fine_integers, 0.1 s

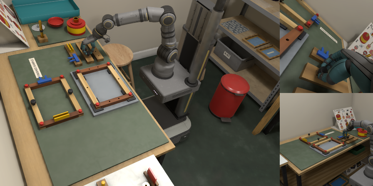R 511 -150 64, 0 0 -100, 95 -32 0, 15, tips 13 25 104, 20 53 105, 4 54 105. Base. Camera 960 970 985, -43 -56 -71, -86 50 13
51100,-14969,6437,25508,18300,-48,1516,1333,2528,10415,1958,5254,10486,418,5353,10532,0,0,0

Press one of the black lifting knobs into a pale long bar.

52590,-11625,9125,24983,19105,51,30,1501,4834,9515,1802,4227,10116,429,4108,9954,5,15,0
